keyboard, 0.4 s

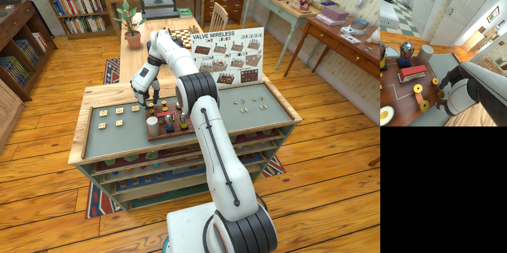R -197 611 647, 0 100 0, -68 0 -73, 14, tips 22 41 177, 31 93 178, 0 60 104, -17 57 94, -31 56 84. Base. Camera 673, 0 77 63, 100 0 0

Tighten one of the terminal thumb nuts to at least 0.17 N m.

> d1 s2 q1 x1
